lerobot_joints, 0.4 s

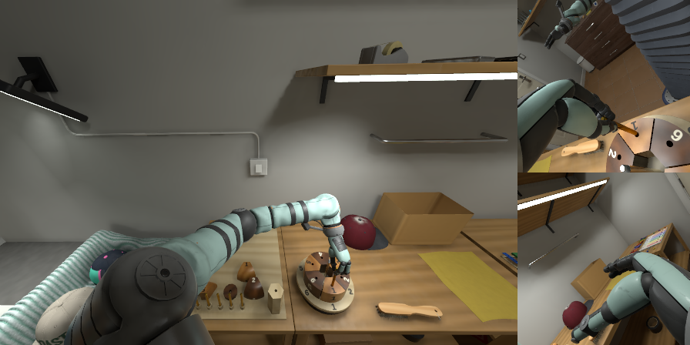R joints -33 25 9 127 120 -29 11, 321 -274 1075, 49 87 -2, 87 -49 6, 81, tips 13 -10 103, 18 89 104, 3 90 105. L joints 52 37 -44 69 132 -104 -50, 472 144 990, -4 -4 -100, 39 92 -5, 0, tips 12 -33 105, 18 -46 106, 3 -44 105. Torso joints 379. Base. Head 46 28. Camera 65 65 1539, 60 64 -48, 72 -69 -1
{"right_j1.pos": -32.9, "right_j2.pos": 24.7, "right_j3.pos": 9.1, "right_j4.pos": 126.7, "right_j5.pos": 119.7, "right_j6.pos": -28.9, "right_j7.pos": 11.1, "right_grip.pos": 100, "right_thumb_x.pos": 12.6, "right_thumb_y.pos": -10.4, "right_thumb_z.pos": 103.3, "right_index_x.pos": 17.8, "right_index_y.pos": 89.0, "right_index_z.pos": 104.3, "right_middle_x.pos": 3.4, "right_middle_y.pos": 89.6, "right_middle_z.pos": 105.3, "left_j1.pos": 52.1, "left_j2.pos": 36.8, "left_j3.pos": -44.3, "left_j4.pos": 68.9, "left_j5.pos": 131.9, "left_j6.pos": -103.7, "left_j7.pos": -49.9, "left_grip.pos": 0, "left_thumb_x.pos": 12.3, "left_thumb_y.pos": -32.7, "left_thumb_z.pos": 105.0, "left_index_x.pos": 17.6, "left_index_y.pos": -46.1, "left_index_z.pos": 105.6, "left_middle_x.pos": 3.0, "left_middle_y.pos": -43.6, "left_middle_z.pos": 105.3, "t1.pos": 379.5, "forward.pos": 0.0, "left.pos": 0.0, "turn_left.pos": 0.0, "pan.pos": 46.4, "tilt.pos": 28.0}

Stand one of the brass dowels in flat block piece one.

{"right_j1.pos": -32.8, "right_j2.pos": 24.8, "right_j3.pos": 9.1, "right_j4.pos": 126.7, "right_j5.pos": 119.7, "right_j6.pos": -28.9, "right_j7.pos": 11.1, "right_grip.pos": 100, "right_thumb_x.pos": 12.6, "right_thumb_y.pos": -10.3, "right_thumb_z.pos": 103.3, "right_index_x.pos": 17.8, "right_index_y.pos": 89.0, "right_index_z.pos": 104.3, "right_middle_x.pos": 3.4, "right_middle_y.pos": 89.6, "right_middle_z.pos": 105.3, "left_j1.pos": 51.1, "left_j2.pos": 35.6, "left_j3.pos": -44.2, "left_j4.pos": 66.9, "left_j5.pos": 130.3, "left_j6.pos": -102.9, "left_j7.pos": -52.2, "left_grip.pos": 0, "left_thumb_x.pos": 12.6, "left_thumb_y.pos": -37.8, "left_thumb_z.pos": 103.6, "left_index_x.pos": 17.2, "left_index_y.pos": -42.8, "left_index_z.pos": 103.8, "left_middle_x.pos": 3.2, "left_middle_y.pos": -41.7, "left_middle_z.pos": 104.4, "t1.pos": 379.5, "forward.pos": -0.1, "left.pos": 0.1, "turn_left.pos": 0.0, "pan.pos": 46.3, "tilt.pos": 28.0}
